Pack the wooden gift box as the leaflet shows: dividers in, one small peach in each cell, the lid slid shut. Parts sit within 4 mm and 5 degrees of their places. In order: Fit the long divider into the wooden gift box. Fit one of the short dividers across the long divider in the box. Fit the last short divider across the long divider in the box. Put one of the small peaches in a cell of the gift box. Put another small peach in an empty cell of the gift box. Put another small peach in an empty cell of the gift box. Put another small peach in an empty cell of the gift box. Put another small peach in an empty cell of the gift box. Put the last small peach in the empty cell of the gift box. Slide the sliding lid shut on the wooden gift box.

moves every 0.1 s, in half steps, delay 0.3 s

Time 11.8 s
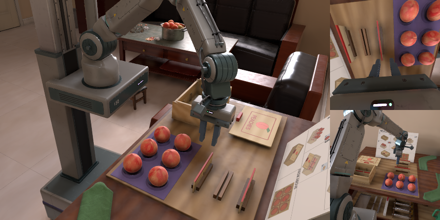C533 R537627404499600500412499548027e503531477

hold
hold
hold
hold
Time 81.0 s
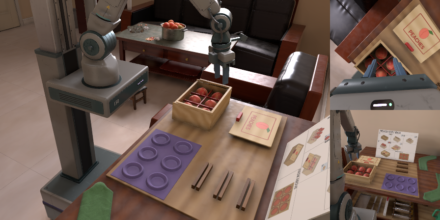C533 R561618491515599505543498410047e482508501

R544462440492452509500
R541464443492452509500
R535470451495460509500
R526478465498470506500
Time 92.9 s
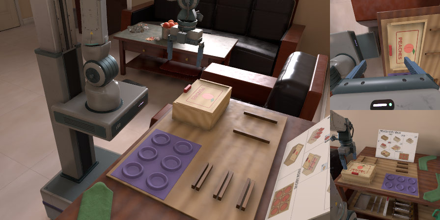C533 R523604497500600499588500452110e438527514

done
